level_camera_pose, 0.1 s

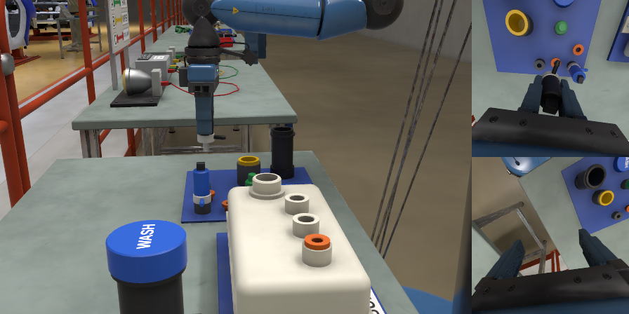R 46 146 1240, 0 100 0, -23 0 -97, 94. L -64 246 968, -1 100 0, -6 0 -100, 30. Base. Camera 400, -1 31 95, 100 2 0
R511537560500600500477500403094 L484562492499600500494500400030 B500500500

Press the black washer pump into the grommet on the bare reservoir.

L487555481500600500480500402000
